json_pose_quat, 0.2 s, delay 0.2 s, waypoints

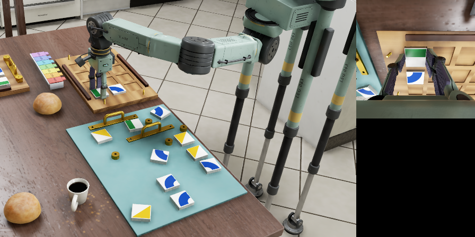R 689 -251 38, 0 0 -100, -5 -100 0, 49. Base. Camera 1369 1022 986, -51 -63 -59, -82 57 11
{"arm": {"position": [0.689, -0.251, 0.038], "rotation": [0.001, 1.000, -0.026, 0.000], "gripper": 0.049}, "base": [0.000, 0.000, 0.000]}

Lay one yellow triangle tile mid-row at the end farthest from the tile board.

{"arm": {"position": [0.691, -0.249, 0.051], "rotation": [0.000, 0.999, -0.032, 0.000], "gripper": 0.053}, "base": [-0.001, 0.000, 0.000]}
